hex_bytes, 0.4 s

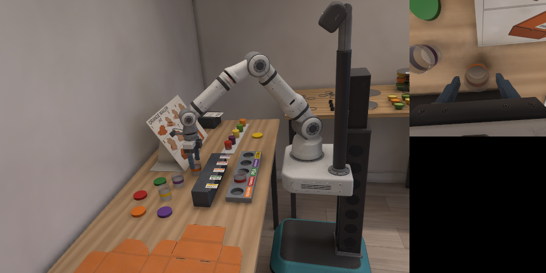R -136 669 1271, 0 100 0, 27 0 96, 72. Base. Camera 730, -5 39 92, 99 13 0

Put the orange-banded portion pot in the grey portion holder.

8027EC864800800800588800800800
